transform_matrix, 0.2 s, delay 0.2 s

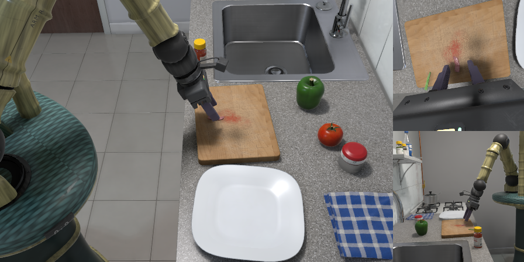R 164 508 64, 28 31 -91, 74 -67 0, 42. Camera 649 -54 760, -48 50 -72, 74 67 -3
matrix: 0.607 0.744 0.279 0.164 0.676 -0.669 0.311 0.508 0.418 0.000 -0.909 0.064; gripper: 0.042

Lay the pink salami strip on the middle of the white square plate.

matrix: 0.613 0.738 0.282 0.163 0.670 -0.675 0.310 0.510 0.419 -0.001 -0.908 0.057; gripper: 0.024
